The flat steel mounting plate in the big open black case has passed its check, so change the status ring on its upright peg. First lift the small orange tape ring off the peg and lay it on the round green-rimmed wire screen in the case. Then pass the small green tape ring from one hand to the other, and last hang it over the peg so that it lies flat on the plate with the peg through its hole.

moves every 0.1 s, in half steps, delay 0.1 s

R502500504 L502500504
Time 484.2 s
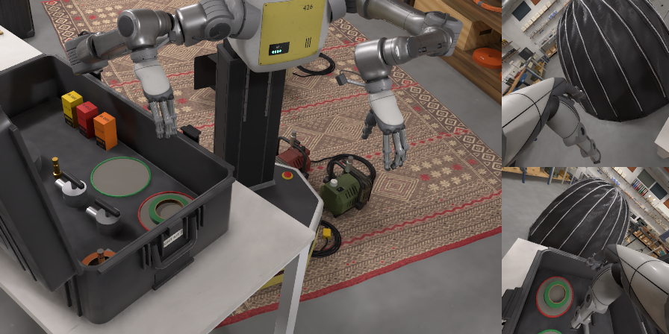C541 R463747568500600500545500411104t509490633i525612635m507613635r489613631e402750641 L597754557500600500455500589104t509510633i525388635m506387635r489387631e646718643

hold
Lr499511501
R500500502 Lr499545493
L500502502i501500500r500563468
Lr501553444
Lr502524450
L502500504r501505473
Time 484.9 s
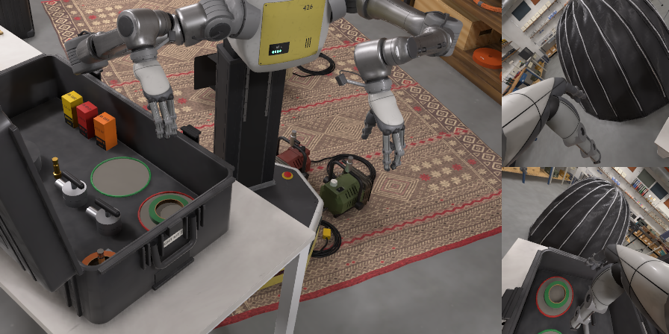C541 R463747568500600500545500411104t509490633i525612635m507613635r489613631e402750641 L597754557500600500455500589104t509510633i526388635m506387635r489456588e645718643

Lr500500492
Lr500500497
Rt500498500i500503499m500501500
Rt499491496i500512494m500507496r500503499
Rt498481490i500522486m500514491r500512493
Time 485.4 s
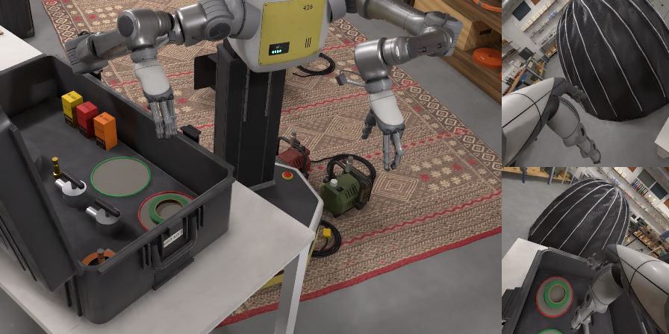C541 R463747568500600500545500411104t508487632i525616634m507615635r489614631e402750641 L597754557500600500455500589104t509510633i526388635m506387635r489457571e646718643

Rt497476485i500525480m500522485r500520487
Rt498481487i500518484m500520484r500522484
Rt499488491i500509490m500512489r500518484
Ri500504495m500508491
Rt500498498m500505495r500505494
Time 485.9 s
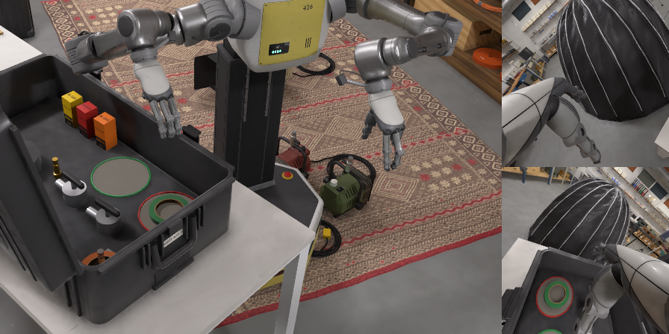C541 R463747568500600500545500411104t506462616i525641613m507639615r489641610e402750641 L597754557500600500455500589104t509510633i526388635m506387635r489457571e646718643

hold
R502500502r500501499
R506502498
R515506491502498498500
R523510484502496496500e507490481
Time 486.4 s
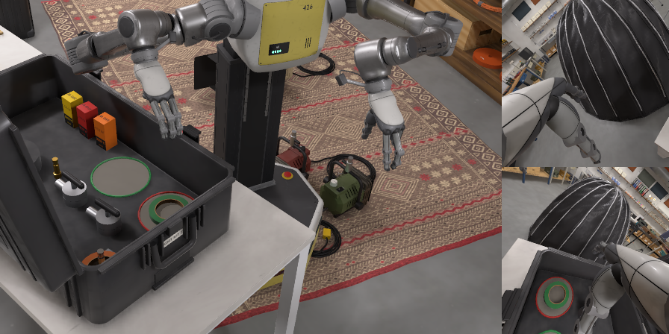C541 R464747567500600501545501411104t506461615i525642612m507643612r488643608e403749640 L597754557500600500455500589104t509510633i526388635m506387635r489457571e646718643

R530514474502494496500e512490471
R535516466504494494500e512486469
R539518461506496494500e517480461
R541522457506496494500e519476459
R544524453504496494500e519472461
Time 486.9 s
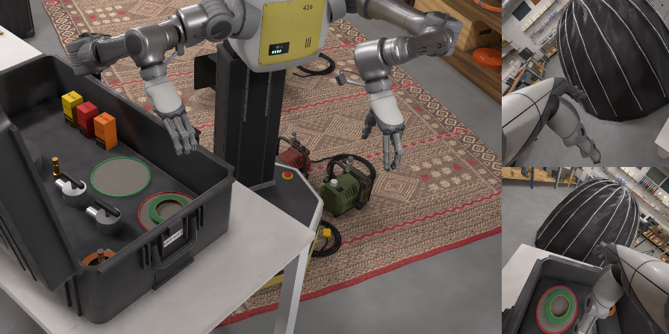C541 R474752556504600508550504413104t506461615i525642612m507643612r488643608e406744631 L597754557500600500455500589104t509510633i526388635m506387635r489457571e645718643

R540526449504498496500e521468459
R534530444504502496500e523466460
R526530442502504496500e518464467
R514530441500506498500e520460471 Le494498498
R498530440500510500500e518460475
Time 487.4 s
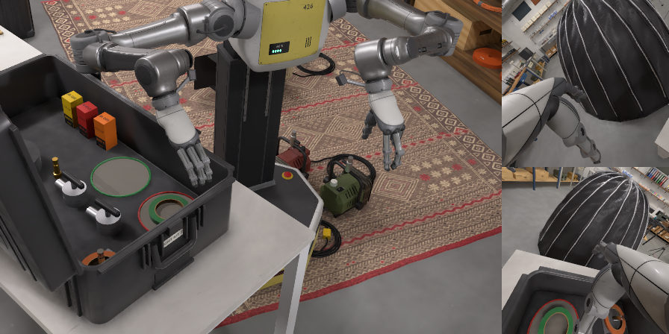C541 R482760540506599513549508413104t506461615i525642612m507643612r488643608e412734622 L597754557500600500455500589104t509510633i526388635m506387635r489457571e646717643

R485526439498512500500e518452479
R468522439496514502500e513450489
R450518440494518504500e511458493
R436512443492520503500e508460497
R425510450490520503500e506460500
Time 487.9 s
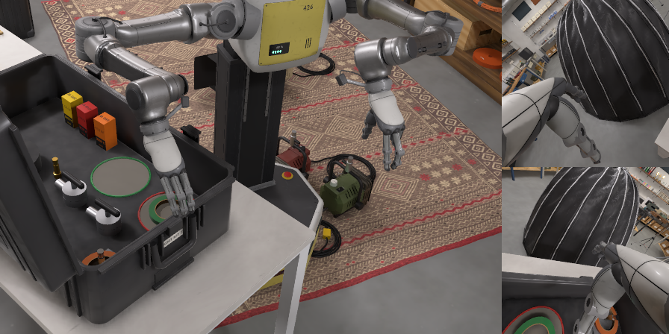C541 R471766523506599511536508407104t506461615i525642612m507643612r488643608e415721619 L597754557500600500455500589104t509510633i526388635m506387635r489457571e646717643

R415504456490522505500e504462506
R408498463490522505500e501466510
R410496469488520505500e501470508
R411494477490518505500e499478510
R417492484492518505500e499484508
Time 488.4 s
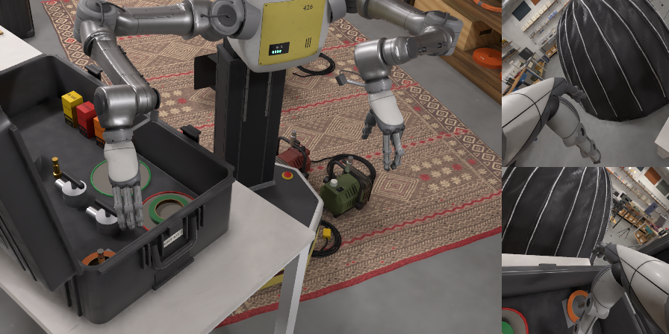C541 R447766512503600502517501402104t506461615i525642612m507643612r488643608e415712622 L597754557500600500455500589104t509510633i526388635m506387635r489457571e646717643

R428494491492514503500e500486506
R442494496492510503500
R456496499494508504500
R472498500496506502500
R488498501
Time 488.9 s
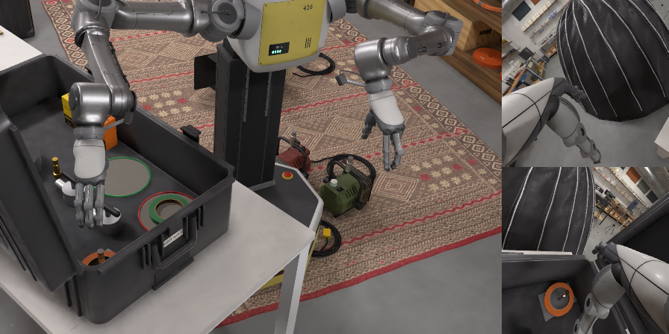C541 R432765510501600496508496400104t506461615i525642612m507643612r488643608e414709625 L597754557500600500455500589104t509510633i526388635m506387635r489457571e646717643

R498500502500502502500
R502500504
hold
hold
hold
hold
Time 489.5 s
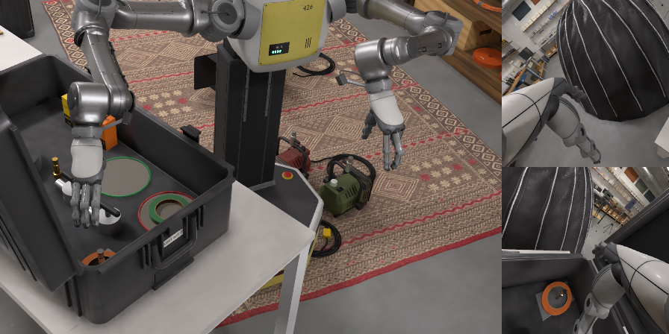C541 R432765510500600496507496400104t506461615i525642612m507643612r488643608e414709625 L597754557500600500455500589104t509510633i526388635m506387635r489457571e646717643

R502500506
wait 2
R502502502m500500501
R502526494500496500500t500502501i500496504m500496504r500496504
R503552486500490500500t501506503i500493507m500493507r500493507
R503574480500488500500t501508507i500490509m500490509r500490509
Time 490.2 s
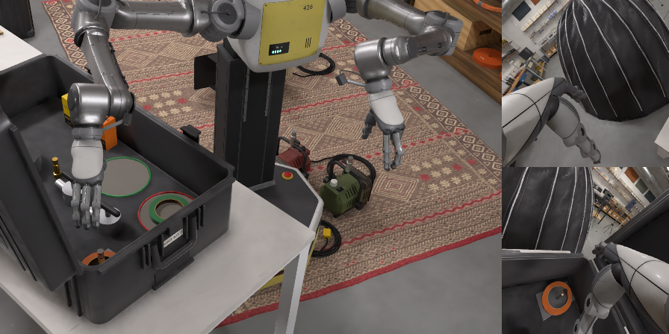C541 R432768509500600496509496400104t506462615i525640614m507641614r488641610e415711623 L597754557500600500455500589104t509510633i526388635m506387635r489457571e646717643

R502582478498488500500t501510509i500489509m500489509r500489509
R501580480498488500500t501511508i500489509m500489509r500489509
R503572486498490500500t501512506i500489509m500489509r500489509e517534465
R502556494i500489508m500489508r500490508e512528475
R502538498500498500500i500495503m500495503r500495503e509524485
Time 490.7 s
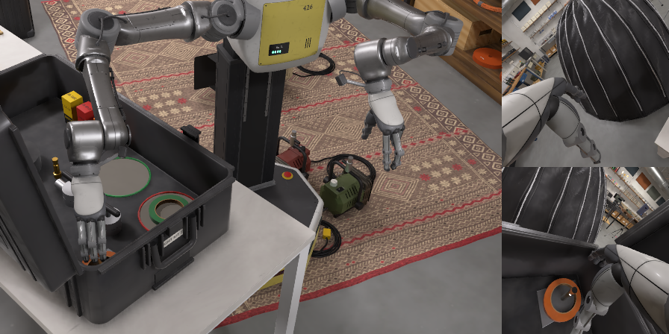C541 R432788503501600496519496402104t507476626i525626627m507626628r489626624e417719616 L597754557500600500455500589104t509510633i526388635m506387635r489457571e646717643

R500520502t500503500i500496502m500496502r500496502
R502506502t500498499i500498501
Rt499502501i500493503m500496502
Rt500501500i500499500m500499500
Rt500503502
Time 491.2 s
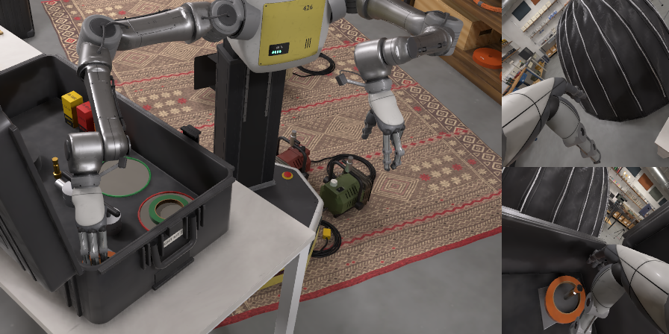C541 R433793503501600497520496402104t508482629i525615633m507617633r489619628e418722615 L597754557500600500455500589104t509510633i526388635m506387635r489457571e646717643

Rt500502501i500503499
Rm500501500
hold
R502504504
R502526504498500500500
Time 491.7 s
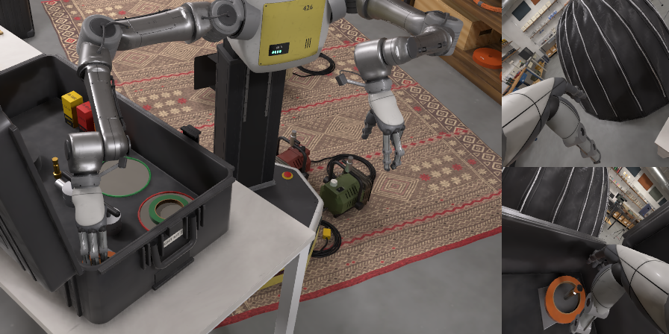C541 R433794503501600497520496402104t508485630i525618632m507618632r489619628e418722615 L597754557500600500455500589104t509510633i526388635m506387635r489457571e646717643

R500550504
R500564502
R502568502500500502500
R502558504
R502542504t500501501i500498501m500498501r500499501
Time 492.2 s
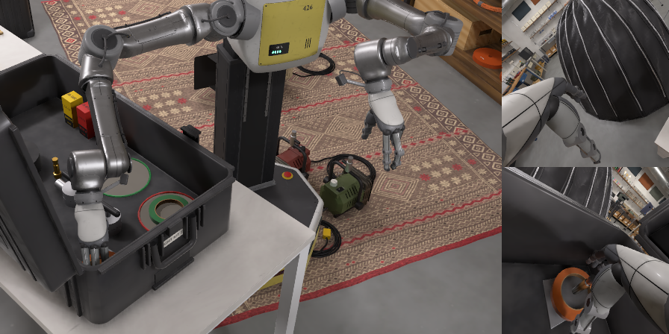C541 R432810503501600496520496402104t508485630i525618632m507618632r489619628e419729612 L597754557500600500455500589104t509510633i526388635m506387635r489457571e646717643

R500530504t501505503i500495503m500495503r500495503
R502522504t501508504i500492504m500491503r500492503
R502512504t501511503i500489503m500490502r500490502
Rt500501500i500496501m500495500r500495501
Rt500504501i500499500m500499500r500496500
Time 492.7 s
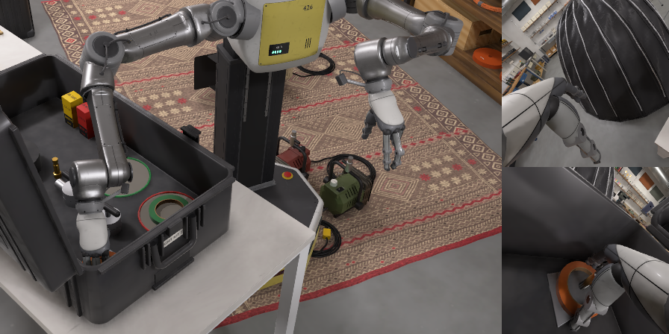C541 R432814503501600496520496402104t509489633i525611635m506611635r489609631e420732611 L597754557500600500455500589104t509510633i526388635m506387635r489457571e646717643

Rt500510503i499497501m500498501
Rt500517504i499494502m500497501
Rt500517504i499493503m500496501
Rt500516503i499492502
Rt500515503i499491503m500495501
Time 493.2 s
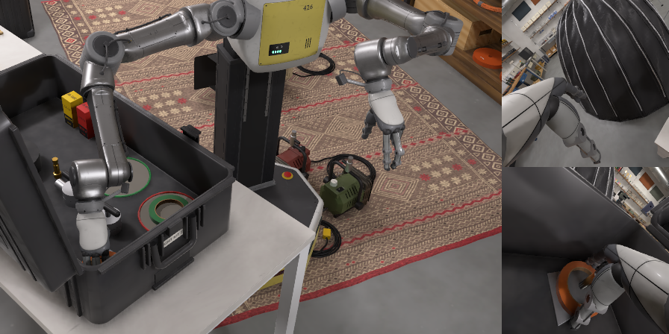C541 R432814503500600496520496402104t509490633i525613635m506611635r489607631e420732612 L597754557500600500455500589104t509510633i526388635m506387635r489457571e646717643

Rt500515503
Rt500515503m500496500
R502498502t500515503
R502480502t500515503
R502452502t499514503m500495500
R502422504t499514503
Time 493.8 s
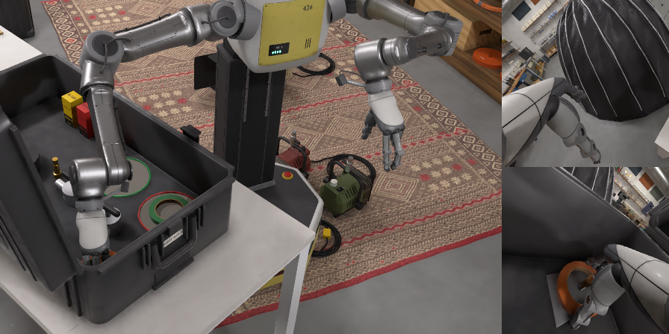C541 R432810503501600496520496402104t509491633i525613635m506611635r489607631e419730612 L597754557500600500455500589104t509510633i526388635m506387635r489457571e646717643

R501404510t499514503
R500400524500496500500t499515503
R501412542500492500500t499515503m501495501
R501446570500486500500t499514503
R497482598502480500500t499514503
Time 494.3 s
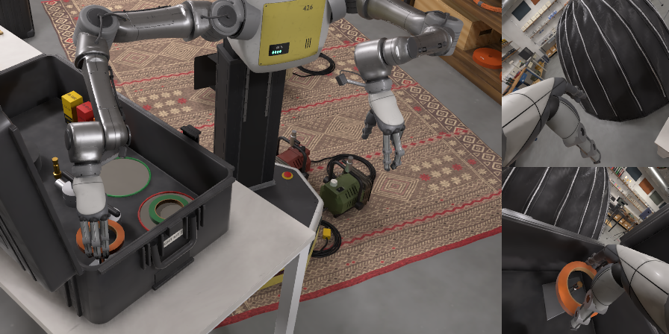C541 R432788509500600495524495403104t509491633i525613635m506612635r489607631e416718619 L597754557500600500455500589104t509510633i526388635m506387635r489457571e646717643

R496502610502478498500t499514503
R498508612502478498500t499514502
R500512610502478498500t499514502
R498514610502478498500t499514502
R498512610502478498500t499514503e492466558
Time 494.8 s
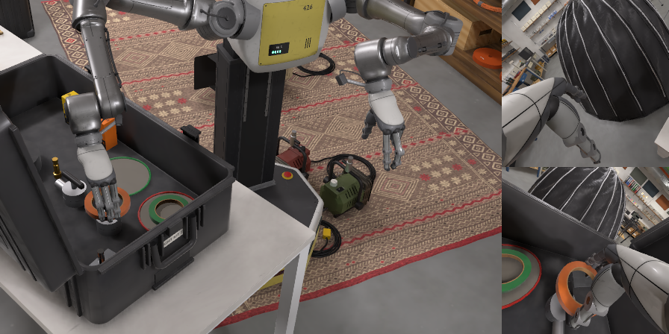C541 R432789538501600495543495410104t509491633i525613635m507611636r489607631e412699637 L597754557500600500455500589104t509510633i526388635m506387635r489457571e646717643

R498512612502478500500t499513503
R498512612502478500500t499514503
R498512610504478498500t499514502
R498514610504478498500t499514502
R498520608502478498500t499514502
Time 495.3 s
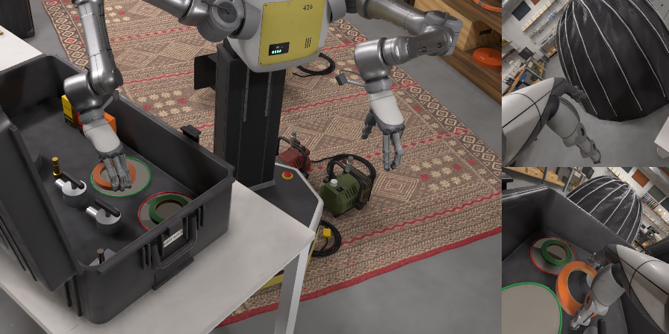C541 R431791568502600496561495421104t509491633i525613635m507611636r489607631e409691656 L597754557500600500455500589104t509510633i526388635m506387635r489457571e646717643

R499536596502480498500t498513503
R498550580502482498500t498513503
R498552556502488500500t498514503
R500546532502494500500t498514503e490522501
R501526514t498514502e492518499
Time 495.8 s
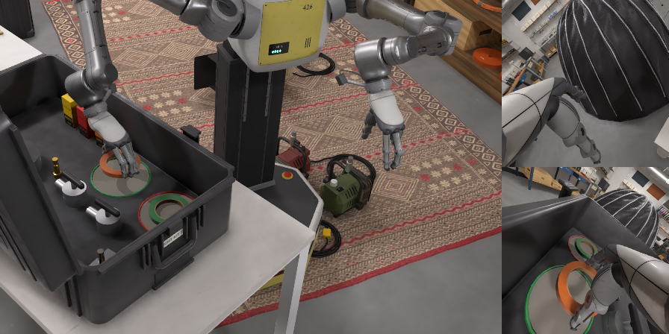C541 R430803589503600497572495431104t509490633i525612635m507611636r489607631e405696669 L597754557500600500455500589104t509510633i526388635m506387635r489457571e645717643

R502508506t498514502
Rt498514502
Rt498514502
Rt498513503
Rt498513503
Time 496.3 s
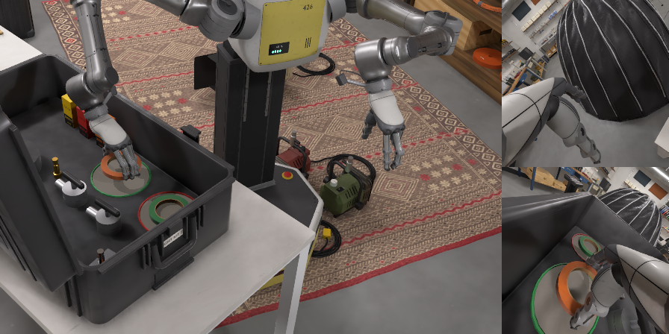C541 R431804589503600497572496431104t509491633i525612635m507611636r489607631e405696670 L597754557500600500455500589104t509510633i526388635m506387635r489457571e646717643

Rt498514503
Rt498514502
R500502504t498514502
R496518506t498514502
R493534508t498514503i499491503
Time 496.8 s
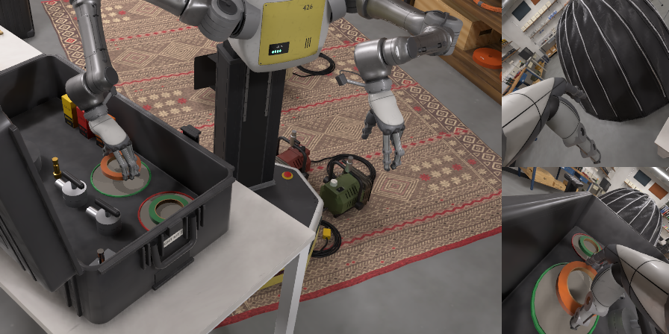C541 R430806590503600497572496431104t509491633i525612635m507611636r489607631e405697669 L597754557500600500455500589104t509510633i526388635m506387635r489457571e646717643

R496536506t498513503
R498528504t498514503
R500522504t498515503
R502516502t499512503i499495502m500497500
Rt500504501i500498501m500499500
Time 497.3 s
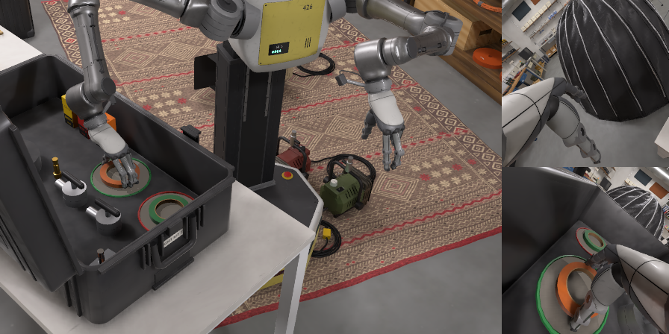C541 R429813590503600497572496431104t509489633i525611635m507610636r489607631e403701666 L597754557500600500455500589104t509510633i526388635m506387635r489457571e646717643

R500504504t500501500i500501500m500501500
Rt500499500r500501500
R500502502i500501500m500501500r500502500
Rt500499499m500501499
Rt500496498i500503498m500503498r500504500
Rt500495497i500505497m500504498r500504500
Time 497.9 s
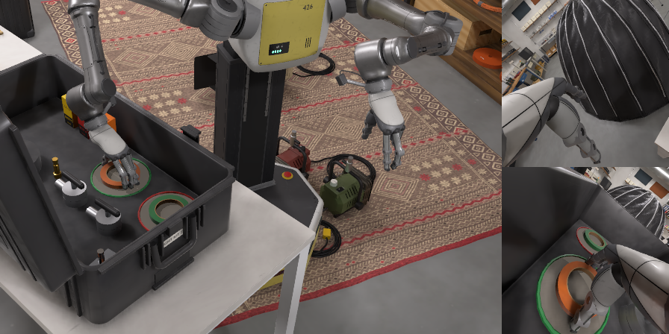C541 R429814590503600497572496431104t508488632i525613635m506612636r489609631e403701665 L597754557500600500455500589104t509510633i526388635m506387635r489457571e645717643

Rt500495497i500506497
Ri500506496
Rt500501500i500507495
Ri500502498m500501499r500502499
Rm500502499r500506498
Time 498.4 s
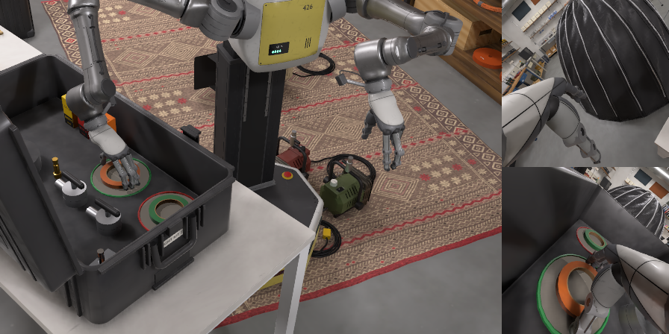C541 R429814590503600497572496431104t508483629i525618632m507616634r489612631e403701666 L597754557500600500455500589104t509510633i526388635m506387635r489457571e646717643

Ri500498502r500506497
hold
R500496502t500497499i500502499m500503498r500504497
R502476502t499494497i500506496m500507496r500507496
R508454499500498500500t499494497m500506496r500506496
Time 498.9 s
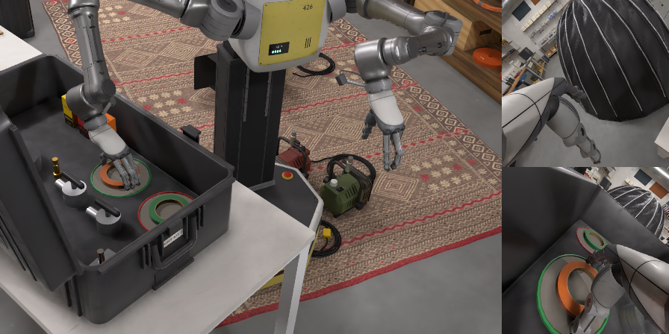C541 R429813590503600497572496431104t508483629i525619631m507619632r489620627e404700667 L597754557500600500455500589104t509510633i526388635m506387635r489457571e646717643

R525442484500490500500
R543442465500482500500
R558460450500478500500
R569478441500474500500
R573486439500472500500
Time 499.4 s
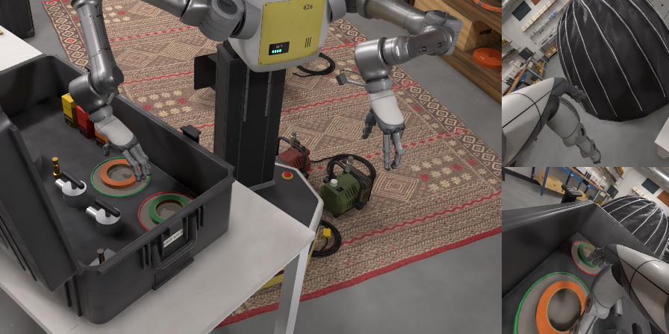C541 R440799581503600498581496442104t507478627i525624628m507624628r489625624e405698660 L597754557500600500455500589104t509510633i526388635m506387635r489457571e645717643

R573486439500472500500
R573486439498472500500
R573488441498472500500
R568494445498474500500
R562500450498476500500
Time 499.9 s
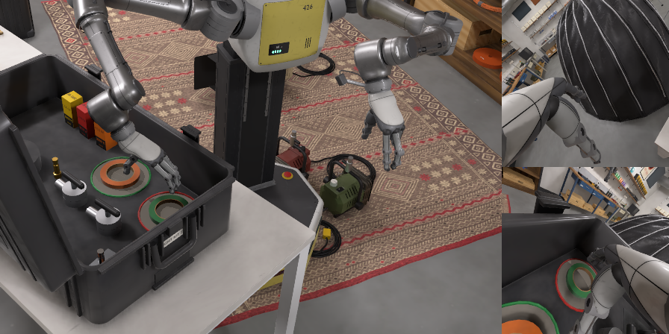C541 R459796564503600499594496466104t507478627i525624628m507624628r489625624e409703639 L597754557500600500455500589104t509510633i526388635m506387635r489457571e646717643

R545512465500484500500
R528520478500490500500
R513516491
R504506500
hold
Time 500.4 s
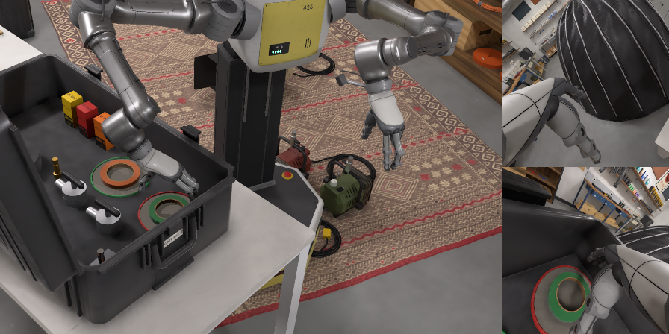C541 R468799556503600500597497477104t507478627i525624628m507624628r489625624e413706629 L597754557500600500455500589104t509510633i526388635m506387635r489457571e646717643

hold
hold
hold
hold
hold
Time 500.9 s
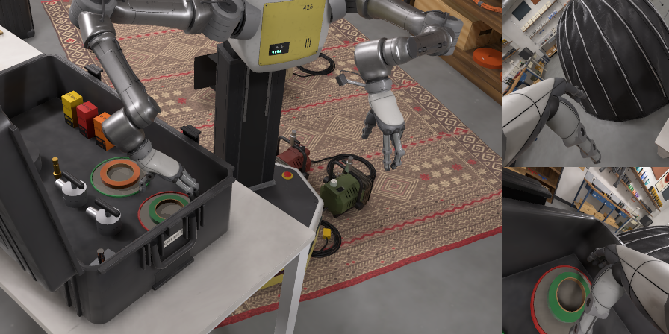C541 R468799556503600499597496477104t507478627i525624628m507624628r489625624e413706629 L597754557500600500455500589104t509510633i526388635m506387635r489457571e646717643

R500528502
R500554500498498498500
R502558500
R500550502500500500500t500502501i500497502m500498501r500499501
R500536502t501505503i500494504m500495504r500495503
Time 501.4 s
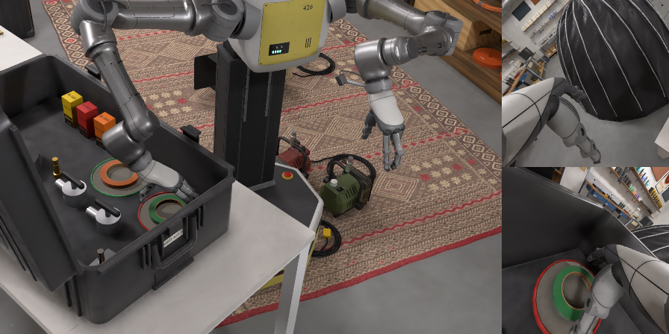C541 R468811555504600499597495477104t507478627i525624628m507624628r489625624e415710623 L597754557500600500455500589104t509510633i526388635m506387635r489457571e646717643

R502524504t501509505i500491506m500492506r500492505
R502512504t501509505i500489505m500490505r500490506
Rt501505503i500488504m500489504r500489504
Rt500501500i500494502m500489501r500489502
Rt500499499i500503499m500496501r500491501
